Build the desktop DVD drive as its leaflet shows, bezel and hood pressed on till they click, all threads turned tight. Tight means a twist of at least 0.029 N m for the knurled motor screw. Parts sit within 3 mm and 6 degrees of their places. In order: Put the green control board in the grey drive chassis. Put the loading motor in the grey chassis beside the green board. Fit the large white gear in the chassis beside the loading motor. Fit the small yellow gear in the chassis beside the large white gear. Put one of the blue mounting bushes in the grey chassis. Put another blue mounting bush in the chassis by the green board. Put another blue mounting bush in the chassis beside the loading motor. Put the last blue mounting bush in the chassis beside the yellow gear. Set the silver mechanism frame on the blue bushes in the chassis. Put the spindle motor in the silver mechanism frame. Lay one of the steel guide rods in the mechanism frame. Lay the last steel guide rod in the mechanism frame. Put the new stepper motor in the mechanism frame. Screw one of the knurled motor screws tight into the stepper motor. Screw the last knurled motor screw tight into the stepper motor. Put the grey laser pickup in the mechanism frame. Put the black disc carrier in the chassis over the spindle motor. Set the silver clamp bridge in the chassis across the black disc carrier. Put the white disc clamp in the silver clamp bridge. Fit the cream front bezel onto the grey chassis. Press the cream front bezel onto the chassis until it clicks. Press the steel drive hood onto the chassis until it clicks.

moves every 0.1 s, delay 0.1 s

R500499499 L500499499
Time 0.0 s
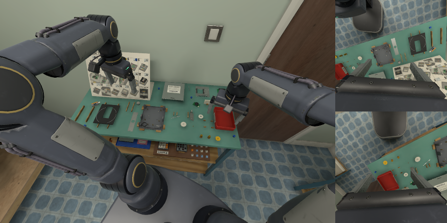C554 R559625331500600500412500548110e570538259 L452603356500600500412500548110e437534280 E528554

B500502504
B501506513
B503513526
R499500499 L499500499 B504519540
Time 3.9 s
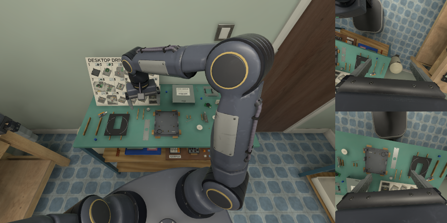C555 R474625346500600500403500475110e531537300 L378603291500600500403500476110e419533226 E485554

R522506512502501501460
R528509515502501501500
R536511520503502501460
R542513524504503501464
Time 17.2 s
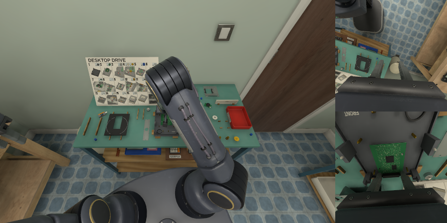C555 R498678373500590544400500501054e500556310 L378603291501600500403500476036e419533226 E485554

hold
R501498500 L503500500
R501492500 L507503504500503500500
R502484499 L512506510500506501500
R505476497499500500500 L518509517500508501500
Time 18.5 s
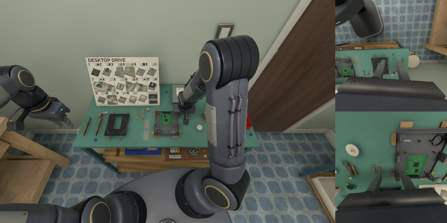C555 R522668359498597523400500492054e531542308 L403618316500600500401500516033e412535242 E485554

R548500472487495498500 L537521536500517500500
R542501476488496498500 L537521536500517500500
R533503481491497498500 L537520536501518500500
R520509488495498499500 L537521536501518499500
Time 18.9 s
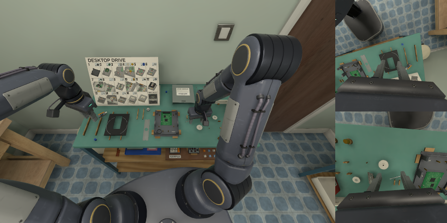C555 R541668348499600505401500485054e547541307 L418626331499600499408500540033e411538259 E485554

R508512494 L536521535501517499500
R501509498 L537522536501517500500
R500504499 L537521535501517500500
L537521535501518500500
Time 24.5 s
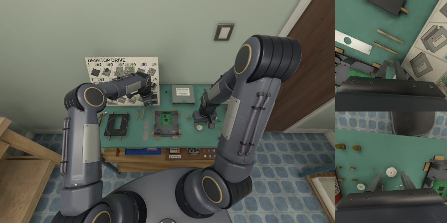C555 R546672344500600500401500483054e549543310 L468673379500600500466500594022e436580316 E485554

L511484476500494500500e496480490
L515491467500492500500
L518496459500490500500
L521498453499489500500
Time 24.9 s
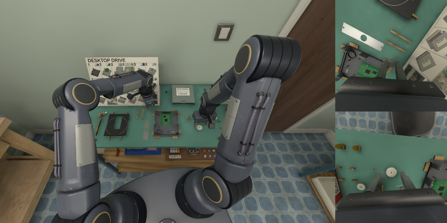C555 R546672344500600500401500483054e549543310 L473666371500600501459499591022e434572312 E485554

L522499451499488500500
L522499451500488500500
L520500456500489500500
L517501463499491499500
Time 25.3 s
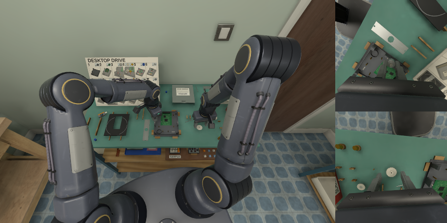C555 R546672344500600500401500483054e549543310 L481666351500600500445499583022e438561305 E485554

L512506473499494499500
L506513484500496500500
L503518492
L501518497
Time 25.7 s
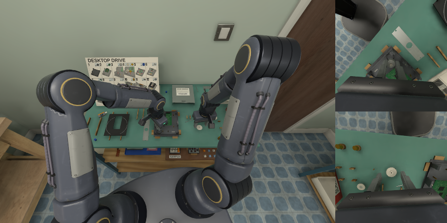C555 R546672344500600500401500483054e549543310 L487670340500600500436500577022e443558303 E485554

L500513499
L499506499
L499502499
hold
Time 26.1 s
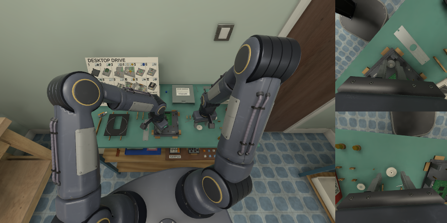C555 R546672344500600500401500483054e549543310 L487675339500600500436500577022e444560304 E485554

hold
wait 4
R499501499499500500487 L500500499
R499503499 L500501499
R499505499 L500502500
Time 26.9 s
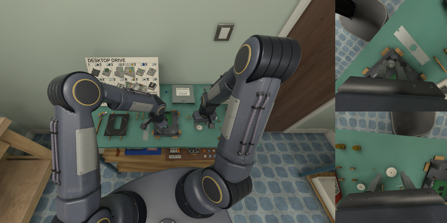C555 R546673344500600499401500483054e549544311 L487675339500600500436500577022e445560305 E485554

R499505500 L500503500
R499504500 L499503499
R500504499 L499503499
R500505499 L499502499
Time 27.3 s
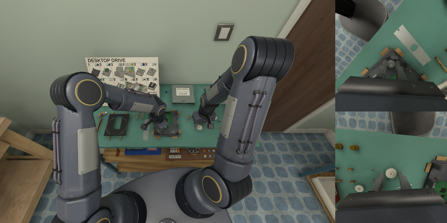C555 R546675345500600499401500483041e548545312 L487676339500600500436500577022e445561305 E485554

R500505499 L500502499
R499504499 L500502499
R499504499 L500504499
R500499499 L500499499
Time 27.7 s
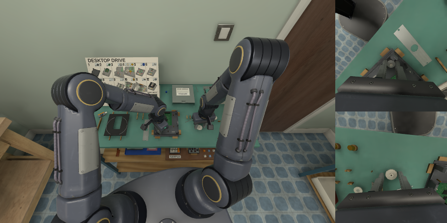C555 R546677345500600499401500483041e548546314 L487677340500600500436500577022e445561306 E485554

R500497500 L499499499
hold
hold
hold
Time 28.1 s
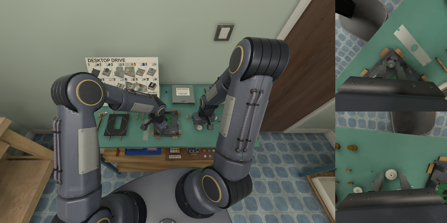C555 R546677345500600499401500483041e548546314 L487677340500600500436500577022e445561305 E485554

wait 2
L500497499
L500495499
L500495499
L499497499
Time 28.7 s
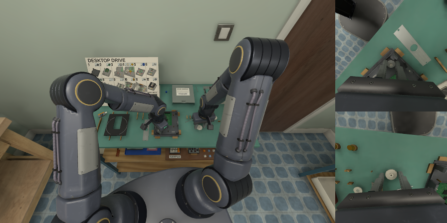C555 R546677345500600499401500483041e548546314 L487676340500600500436500577022e445561305 E485554

hold
hold
L500499499
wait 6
R499500499 L499501499
R499501499 L499503499
R499501499501500499500 L499505499
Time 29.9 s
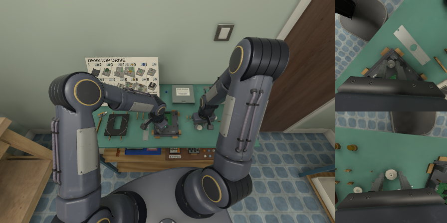C555 R546677345500600499401500483041e548546314 L487676340500600500436500577022e445561305 E485554

R499501499 L500505499
R499501498 L500505499
hold
hold
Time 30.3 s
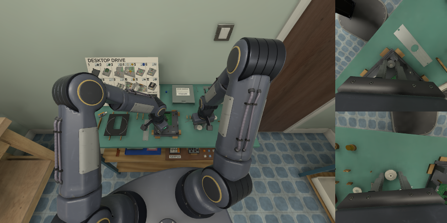C555 R545678345501600500401501483041e547546315 L487678340500600500436500577022e446562306 E485554

R500499499500501500460 L499499499500501499510
L499499499500501500508
L499499499500500500500
L500500499
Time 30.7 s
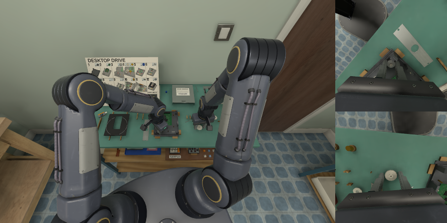C555 R546678344500600500401500484037e547546315 L487678340500600500437500578022e445562306 E485554

hold
hold
hold
R499495499 L499495499
R499489499 L499489499
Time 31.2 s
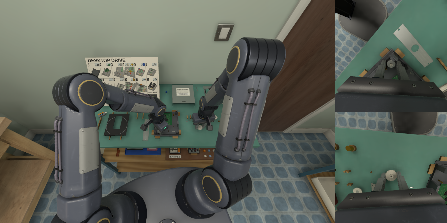C555 R546678344500600500401500484030e547546315 L487678340500600500437500577030e445562306 E485554

R496481498500498500500 L496481498500501500500
R492477498500497500500 L490475497500502500500
R485477497500495500500 L480475496500504500500
R478480497500492500500 L469479495500507500500
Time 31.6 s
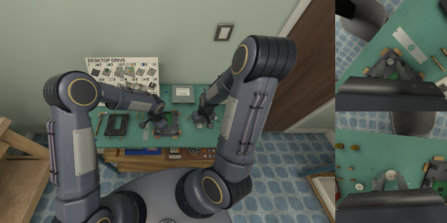C555 R544672344500600500402500482030e547543309 L485672339500600500438500578030e442558303 E485554

R468485496500488500500 L459486494500509500500
R458490495500485500500 L451492493500511500500
R450495493500482500500 L446497492500512500500
R445498493500480500500 L445499491500512500500
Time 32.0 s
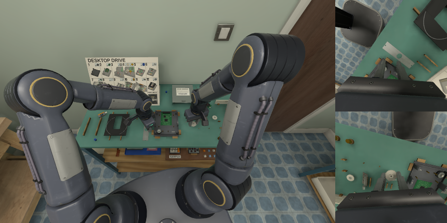C555 R530665343501600500407501464030e541539305 L467665337500600500449500586030e426553295 E485554

R443499493500479500500 L445500491500512500500
R445500493500479500500 L447500491500512500500
R449500493500481500500 L446500491500512501500
R456501494500484501500 L447499492500512501500
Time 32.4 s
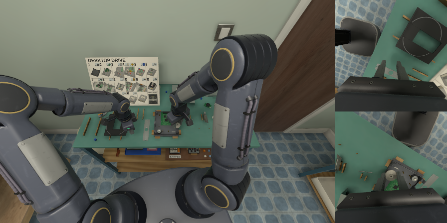C555 R510665341501600500420501441030e533540306 L447665335501600500463500593030e415552289 E485554

R465503495500487501500 L447499492500512500500
R473506496500489501500 L446499492500512500500
R482510498501493500500 L445500492500512501500
R492514499 L447500492500512501500
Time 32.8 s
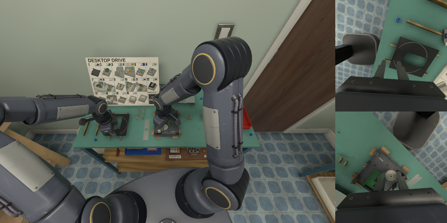C555 R494666339501600500433501426030e525543308 L425665332501600500480500598030e403552280 E485554

R499512500 L452500492500511500500
R501507500 L456502493500510500500
L466507494500508500500
R501500499 L476513496500505501500
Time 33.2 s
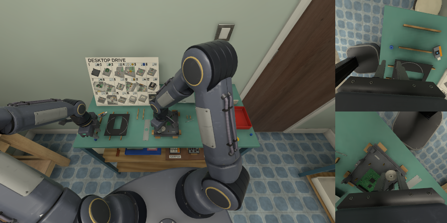C555 R492671339501600501435501424030e521546310 L405666329501600500496500600030e395553273 E485554

L487517497500503501500
L494518499
L499513499
L501506500
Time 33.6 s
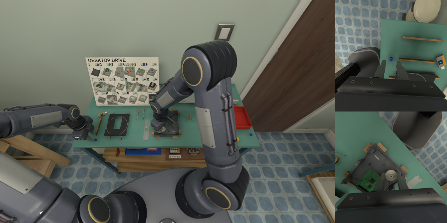C555 R492671339501600501435501424030e521546310 L397673328500600500501500600030e391558275 E485554

L502501499
hold
hold
hold
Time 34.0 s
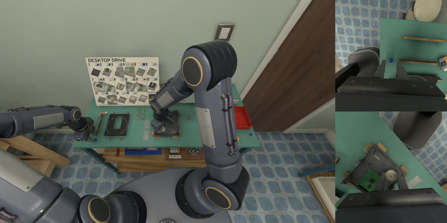C555 R492671339501600501435501424030e521546310 L398674328500600500501500600030e391558275 E485554

hold
hold
R502500500 L502499500
hold
R502500499
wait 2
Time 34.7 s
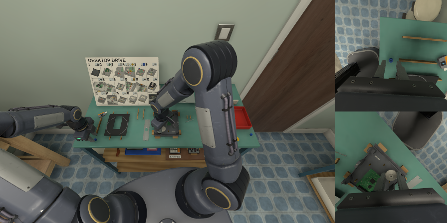C555 R492672339501600501435501424030e521546310 L398674329500600500501500600030e391558275 E485554

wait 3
R501501500
R501503500499499500500
R501505500
R501505500
R501505499
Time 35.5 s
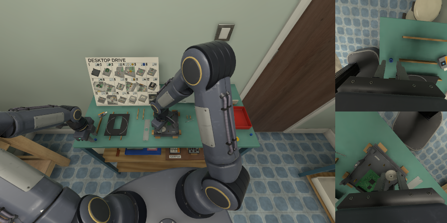C555 R492673340501600500435501424030e521547311 L398674329500600500501500600030e391558275 E485554

R501506499
R501506499
R501505500
R501505499
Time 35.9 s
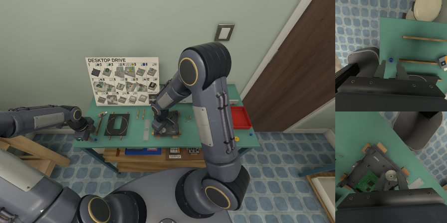C555 R493675339501600500435501424030e519548313 L398674328500600500501500600030e391558275 E485554

R501505499
hold
hold
hold
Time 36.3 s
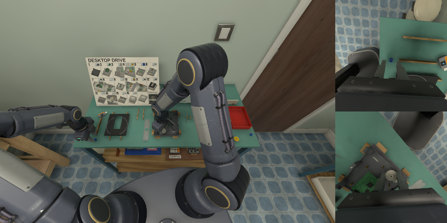C555 R493677340501600500435500424030e518549314 L398674329500600500501500600030e391558276 E485554

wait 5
R501499500500500500510
R501499500500500500507
hold
R501500499
hold
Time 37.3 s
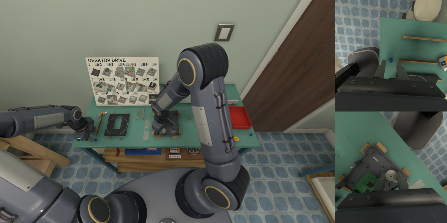C555 R493677340501600500435500424033e519549314 L398674329500600500501500600030e391558275 E485554

hold
R501496499
R502489499
R510485498500499500500
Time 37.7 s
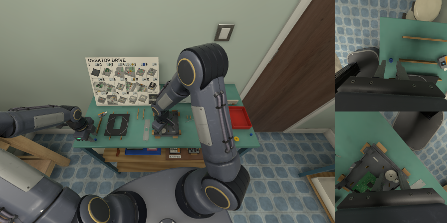C555 R493676339501600500435500424037e520548313 L398674328500600500501500600030e391558275 E485554

R524487497500497500500
R539493495500495501500
R550496494500493501500
R556498492500492500500
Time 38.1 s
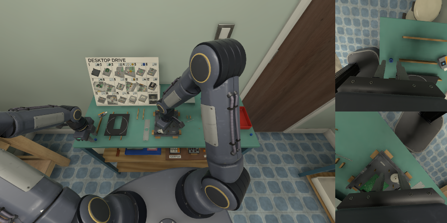C555 R504672338500600500439500420037e531544311 L398674328500600500501500600030e391558275 E485554

R559498492500491500500
R559498492500492500500
R559498492500492500500
R559498492500492499500
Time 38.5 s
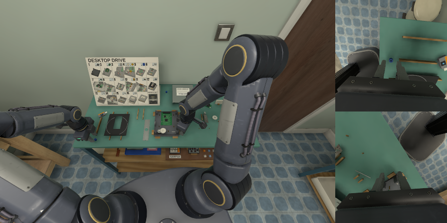C555 R524671335500600500448500414037e544542308 L398674329500600500501500600030e391558275 E485554

R558498492500491499500
R558498492500491500500
R560498492500492500500
R560498492500492499500
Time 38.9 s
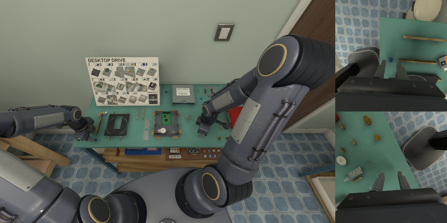C555 R549671332500600500459500409037e561540302 L398674329500600500501500600030e391558276 E485554

R560498492500491499500
R558498492500491500500
R558498493500492500500
R555498493500492500500
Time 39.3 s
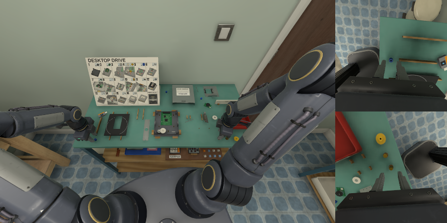C555 R573670329499600500471500404037e572541295 L398674329500600500501500600030e391558276 E485554

R549499493500493499500
R537501495500494499500
R522506496
R510508498500498500500
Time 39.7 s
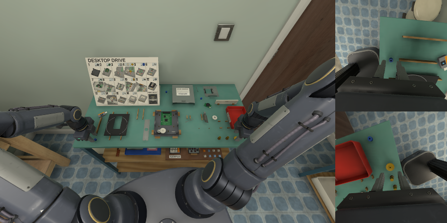C555 R593670326500600500480500402037e579543291 L398674329500600500501500600030e391558276 E485554

R504506499
R501502499
hold
hold
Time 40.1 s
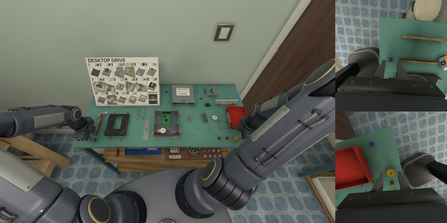C555 R595672326499600500482500402037e581544293 L398674329500600500501500600030e391558276 E485554

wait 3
R499500499
hold
R499499499
hold
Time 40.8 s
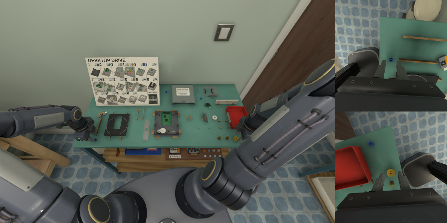C555 R595672326500600500482500402037e581544293 L398674329500600500501500600030e391558276 E485554

hold
hold
hold
R500500499
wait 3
R499505499
R498510500
R499511500
R500508500
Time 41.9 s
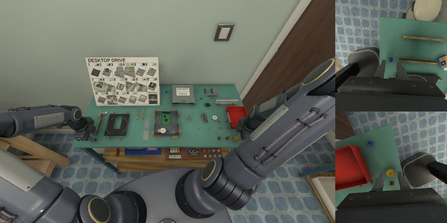C555 R595675326499600500482499402037e581546295 L398674329500600500501500600030e391558276 E485554

R500506499
R500504499
R500502499
hold
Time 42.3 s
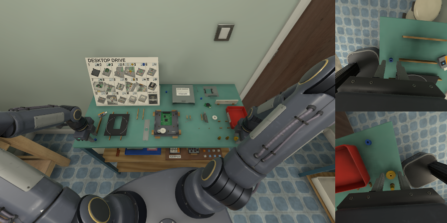C555 R595678326500600500482500402037e583548297 L398674329500600500501500600030e391558276 E485554

hold
hold
R500499499501500500463
hold
hold
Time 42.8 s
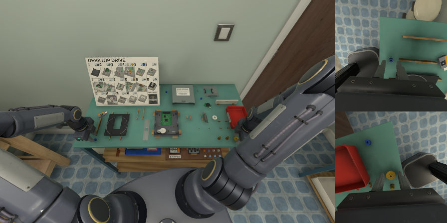C555 R595678326500600500482500402037e583547297 L398674329500600500501500600030e391558276 E485554

hold
hold
hold
R500496499
R499489499
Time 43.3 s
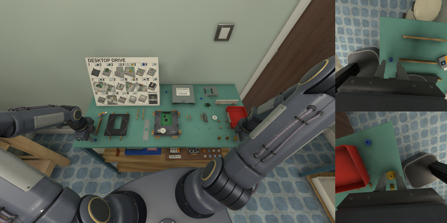C555 R595678326500600500482500402024e583547297 L398674329500600500501500600030e391558276 E485554

R496481500
R492477500
R485477501
R477481502
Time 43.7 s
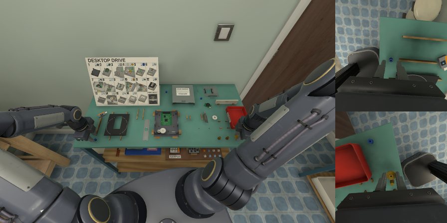C555 R592670326500600501482500402024e578542290 L398674329500600500501500600030e391558276 E485554

R466485504
R456490505
R447495506
R444498506
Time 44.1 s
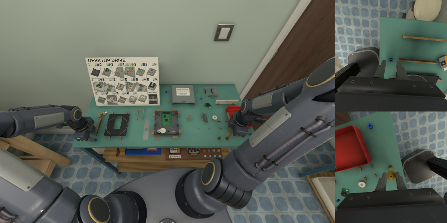C555 R577665328500600500482500402024e573539289 L398674329500600500501500600030e391558276 E485554

R441499507
R441500507
R442500507
R442500506
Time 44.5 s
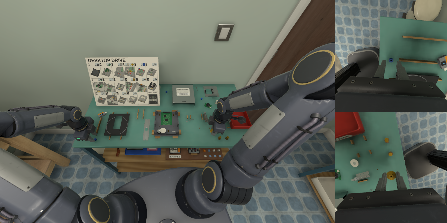C555 R556665332500600500482500402024e568539293 L398674329500600500501500600030e391558276 E485554

R441499506
R441499507
R442499507
R441500507499500501500e464506521
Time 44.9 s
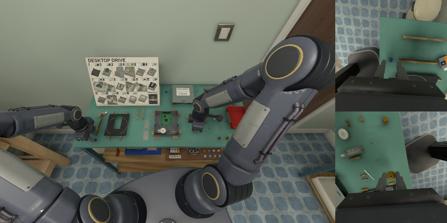C555 R532665335500600500482501402024e559540302 L398674329500600500501500600030e391558276 E485554

R445500506
R450501506
R460502504
R469505503
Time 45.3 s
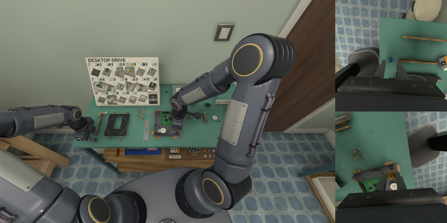C555 R510665338500600499482499402024e545542309 L398674329500600500501500600030e391558275 E485554

R480509502
R490514501
R497514500
R500508500
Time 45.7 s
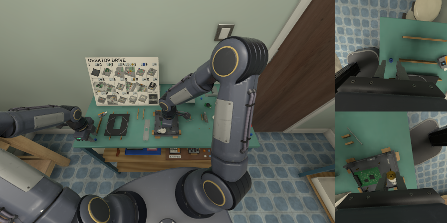C555 R500669339500600499482499402024e537546314 L398674329500600500501500600030e391558275 E485554

hold
hold
R501500499
hold
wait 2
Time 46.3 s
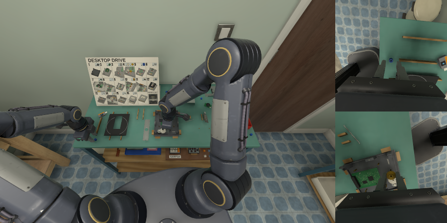C555 R500671339499600499482499402024e536547315 L398674329500600500501500600030e391558275 E485554

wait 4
R502499500
hold
hold
hold
L501499499500500500492
hold
hold
hold
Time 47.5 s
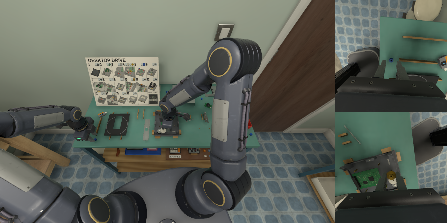C555 R500671339499600500482499402024e536547315 L398674328500600500501500600030e391558275 E485554

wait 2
R501500499
R502502499 L500502500
R503504500501500501500 L500504500
R502505500 L501505499
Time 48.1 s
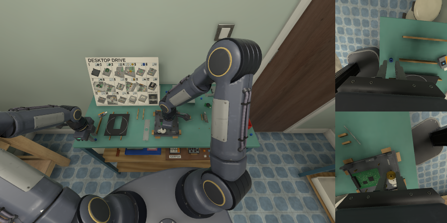C555 R500671339499600500482499402024e536547316 L398675329500600500501500600022e391558276 E485554

R501505499 L501505499
R501505499 L501505499
R501499499 L501499499
L501497500
